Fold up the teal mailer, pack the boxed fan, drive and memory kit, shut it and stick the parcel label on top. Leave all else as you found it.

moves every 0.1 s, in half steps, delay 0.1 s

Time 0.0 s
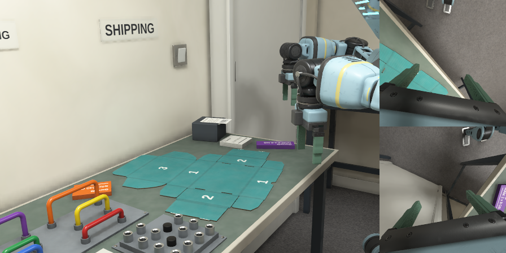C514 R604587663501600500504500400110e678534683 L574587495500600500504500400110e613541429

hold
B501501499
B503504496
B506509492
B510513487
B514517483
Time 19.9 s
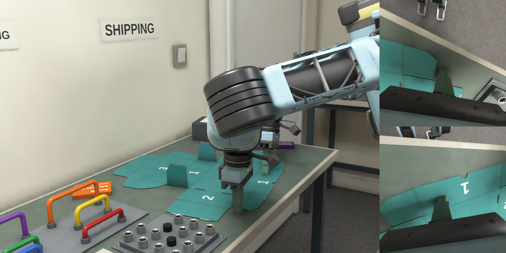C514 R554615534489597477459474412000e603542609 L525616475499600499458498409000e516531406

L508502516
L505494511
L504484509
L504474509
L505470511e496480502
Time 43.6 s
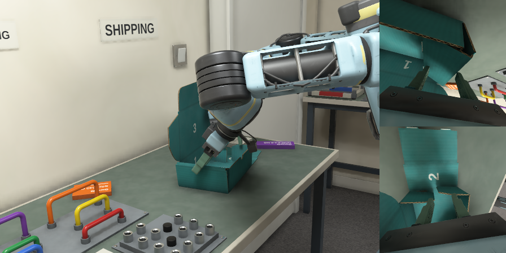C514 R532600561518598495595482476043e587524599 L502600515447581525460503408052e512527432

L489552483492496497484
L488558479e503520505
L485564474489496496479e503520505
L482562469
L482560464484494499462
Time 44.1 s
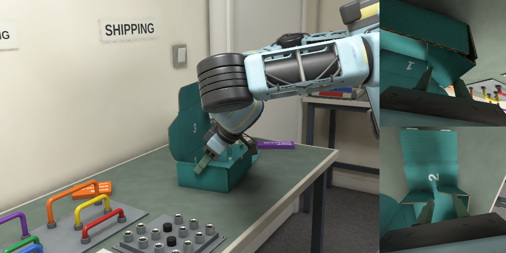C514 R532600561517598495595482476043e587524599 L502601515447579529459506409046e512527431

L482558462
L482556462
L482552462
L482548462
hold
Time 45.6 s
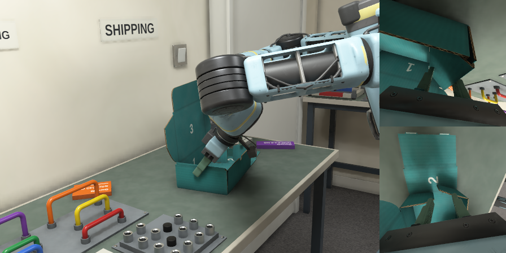C514 R532600561518598495595482476044e587524599 L501602513447580528460505409042e512528429

hold
hold
hold
hold
hold
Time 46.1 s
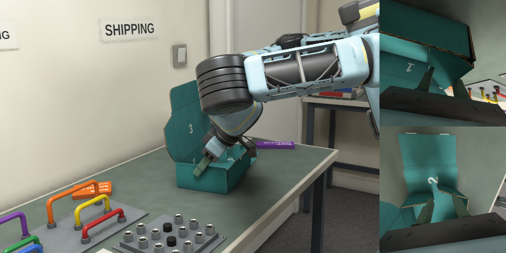C514 R532600561518598495595481476044e587524599 L501602513447580528460505409041e512527430

hold
hold
hold
hold
hold
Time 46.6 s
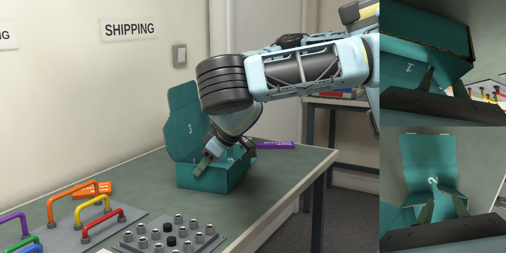C514 R532600561518598495595482476044e587524599 L501602513447580527460505409040e512527430

hold
hold
L489530481
hold
L489528483
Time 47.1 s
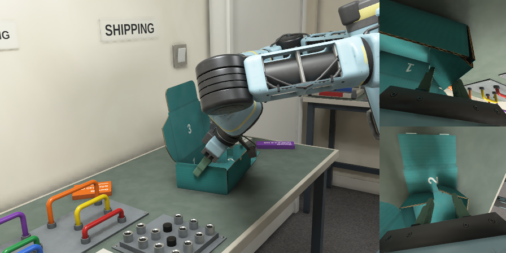C514 R532600561518598495595482476044e587524599 L501602513447580527460504409039e512527430

L493518490491498500500
L497506499494500501510
R498516501 L496498506493500499504
R497514504502500499503 L495492513491500500513
L495488518491500500500
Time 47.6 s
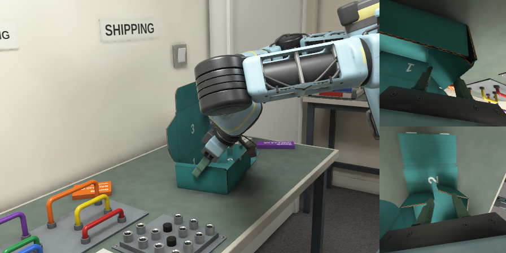C514 R532600561518598495595481476043e586524599 L501601514447581526459503409046e512527431

L497488517493502499500e499482525
hold
L499500503
hold
hold
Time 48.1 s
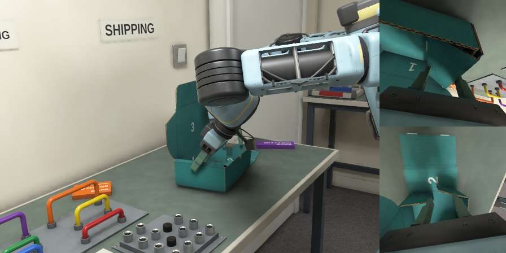C514 R532600561518598496595481476046e586524599 L501599516448582524458500409057e512524434

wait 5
L500504500
hold
hold
hold
L490510503500502500500
L482518504500506500495
L483524502
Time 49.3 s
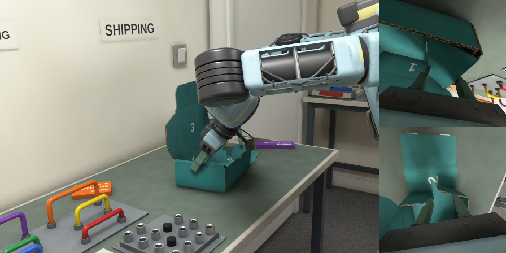C514 R531600561518598496595481476046e586524599 L499601517448582525456500410054e512525434

L490526498500502500492
L495526494
L496524491500500500490
L495522489
L494522487500500500490
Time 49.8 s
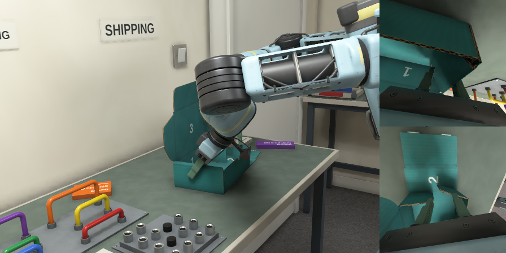C514 R531600561518598496595481476046e586524599 L497607515448582526455500410036e512529432

L491514487498500501488
L492504488498500501482
L494500492e500490496
L496498495
L496494497
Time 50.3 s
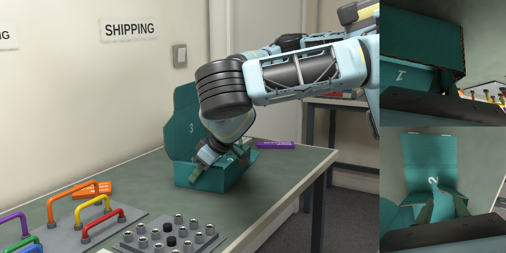C514 R531600561518598496595481476046e586524599 L496608513448582526455500411010e513528431

L497494499499498498500
L497494499499498498497
L497496499500500500506
hold
hold
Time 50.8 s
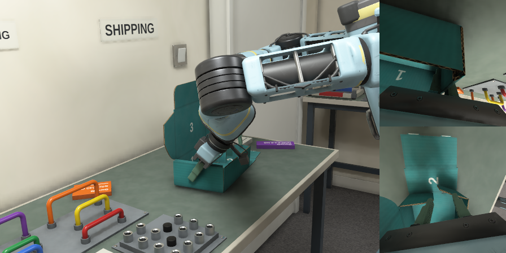C514 R531600561518598496595482476046e587524599 L496607512448582525455499410010e512528431

hold
hold
L494516501
L490532503502502499500
R500516500 L493536504
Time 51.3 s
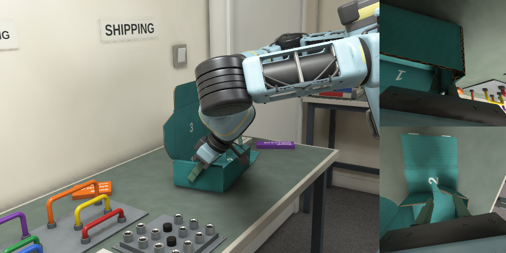C514 R531600561518598496595482476047e586524599 L496609513448582526455500411009e513530431

L496538502
L498542501
L498544501
L496542502
R501512502497504499500
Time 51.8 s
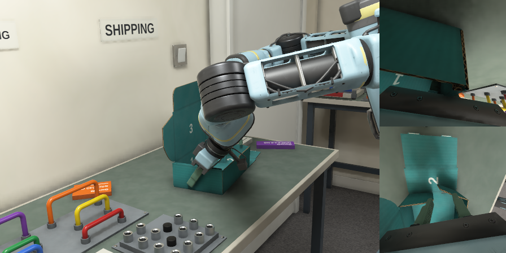C514 R532600561518598496595482476047e586524599 L496611513450583525455499411010e513531432

R503486510500516500500
R505462520503532501460 L495536503504502505524
R501464529506558504460
R504486531508582503460e528482529 L494536501501500506500
R504498536508592503471e530486530 L490534494488500512500e503512525
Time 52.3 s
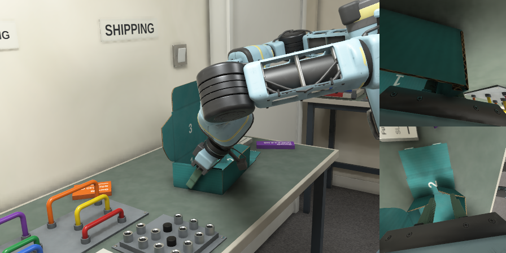C514 R534594565515599494582484445022e592520605 L496612513451583526454501411034e513531431

R503500538509592505500e534490528 L487530491480500519500e503508538
R506502539509590505500e534490528 L488530493486498518500e505514529
R507502541509592505500e532490524 L490528498
R505502538511592504500 L491520500
R507504537510590502500 L494510501504498507500
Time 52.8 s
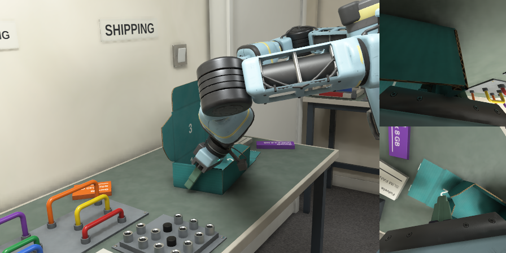C514 R536594576504600495510495401000e601518612 L495612511447583517454489412034e513529435

R512510543508582503500 L496502506512498501500
R517520554506568504500 L498496510521498497475
R528542566504538503500e540510523 L500496509517498498500
R535558572e542516522 L498498501507500501500
R526542548500502500500 L493500490
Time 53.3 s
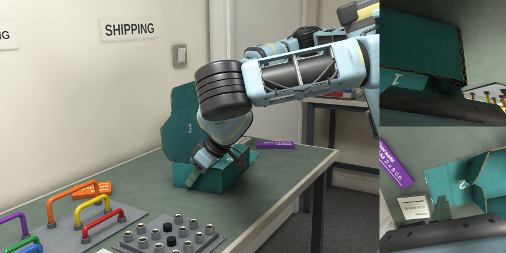C514 R542602592500600500455500411000e610520618 L495611513449582526454500411009e513530431

L487500478
L485502469
R499504498 L485504469500500500511e501492475
R500522500 L491510482e500498487
R501538502 L497516495e501506497
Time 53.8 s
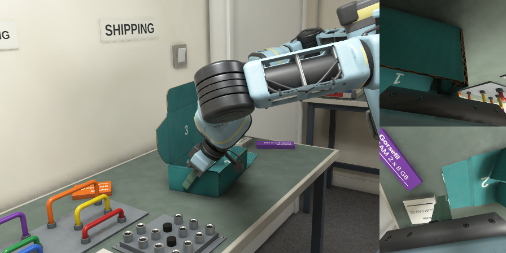C514 R543605594500600500455500411000e611521618 L491611506449582526454500411020e513529425

R501532502 Le501510502
R497508499
L499514498
L499514498501500502500
hold
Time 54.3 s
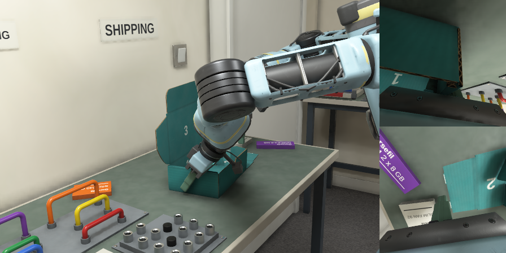C514 R543609594500600500455500411000e611523618 L492611506450582526454500411020e513529425

R498504501
R499520503
R502536504 L499512498
R502538504
R500530500
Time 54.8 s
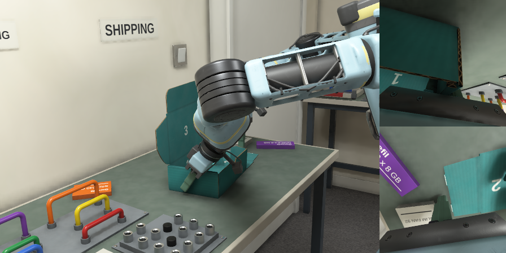C514 R544615595500600500455500411000e610526617 L492611506450583526454500411020e513529425

R496518497
R496510495
R493506490
R490506485
R489504483
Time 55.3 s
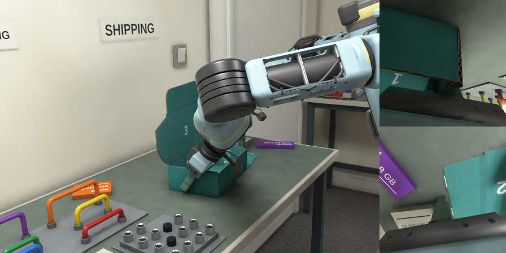C514 R543617593500600501454501411000e609528616 L492611506450583526454500411020e513529425

R493500486
R495494489
R497484495
R496472493
R496466491
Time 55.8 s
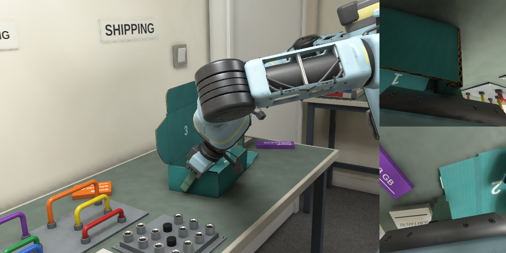C514 R543614592500600501455501411000e608526616 L492611506450583526454500411020e513529425

R492460488493500504500e507478505
R490456485486500507500
R487458478469500515500
R484466468453500523500
R479478457445498529500
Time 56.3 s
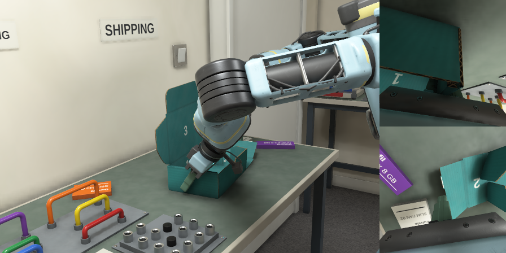C514 R540602587487596475456472415000e616524620 L492611506450583526454500411020e513529425

R474490452445498529500
R474502451465500519500
R474510451e480512492
R471490450502500499500
R473470449509500496500
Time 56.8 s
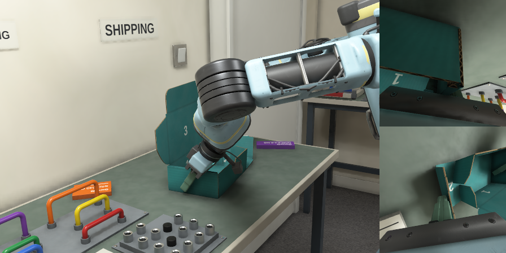C514 R534602575478588457460452422000e617530619 L492611506450583526454500411020e513529424

R469460446522504500500
R466462445532510507500
R465470446538510510500
R467484451545510509512
R471496459547508510500e424464450
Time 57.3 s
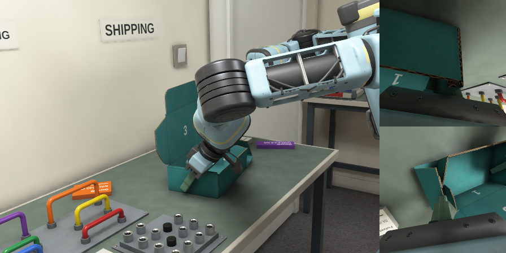C514 R526594562472595487456475414001e601520612 L492611506450583526454500411020e513529424

R475502468546506513539e429472446
R478506473543504515500
R480510478536504518540
R480520492528502524528
R483526502519500526516
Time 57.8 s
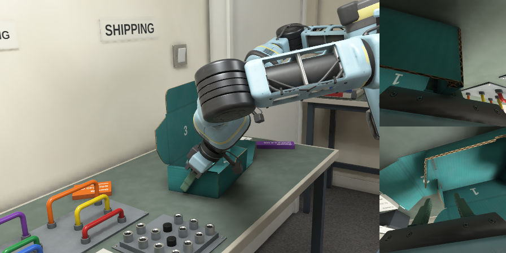C514 R520596555456587523454500411068e587517600 L492611506450583526454500411020e513529425

R486522498509500518500
R488518490504500507485
R494518492
R500522500500500500483e496508495
R503524505
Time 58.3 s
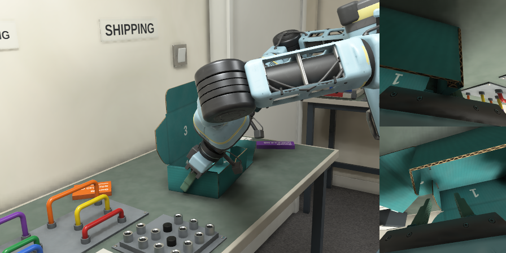C514 R518602554449582526454500411051e585522597 L492611506450583526454500411020e513529425

R502522508500500500494
R502522508
R504522509499500498491
R505518511
R503516512500500500489
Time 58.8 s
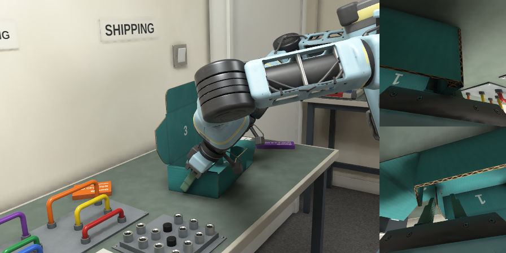C514 R519607557449582526454500411029e586525598 L492611506450583526454500411020e513529424

R504510513
R506504513500500500483
R504498507
hold
R498494501
